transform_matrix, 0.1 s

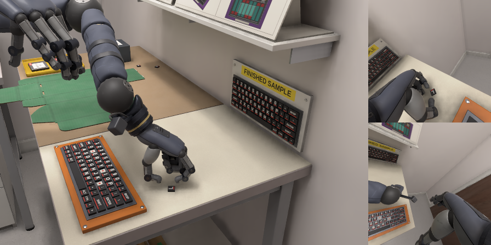R 517 34 312, 0 0 -100, 100 0 0, 96, tips 15 -12 123, 21 106 124, 4 106 125, -13 107 122, -28 104 102. L 665 169 14, 3 -12 -99, -94 -34 1, 15, tips 17 -26 107, 17 -68 108, 7 -43 74, -10 -40 66, -21 -39 59. Base. Camera 891 -382 485, -29 83 -47, 95 32 0
right matrix: 0.000 1.000 -0.001 0.517 1.000 0.000 0.000 0.034 0.000 -0.001 -1.000 0.312; gripper: 0.096; thumb: 0.015 -0.012 0.123; index: 0.021 0.106 0.124; middle: 0.004 0.106 0.125; ring: -0.013 0.107 0.122; little: -0.028 0.104 0.102
left matrix: 0.336 -0.941 0.034 0.665 -0.934 -0.337 -0.118 0.169 0.122 0.008 -0.992 0.014; gripper: 0.015; thumb: 0.017 -0.026 0.107; index: 0.017 -0.068 0.108; middle: 0.007 -0.043 0.074; ring: -0.010 -0.040 0.066; little: -0.021 -0.039 0.059
base: 0.000 0.000 0.000

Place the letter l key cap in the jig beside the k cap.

right matrix: -0.001 1.000 0.000 0.517 1.000 0.001 0.000 0.035 0.000 0.000 -1.000 0.313
left matrix: 0.316 -0.948 0.046 0.674 -0.938 -0.320 -0.132 0.167 0.139 -0.001 -0.990 0.008; thumb: 0.018 -0.025 0.107
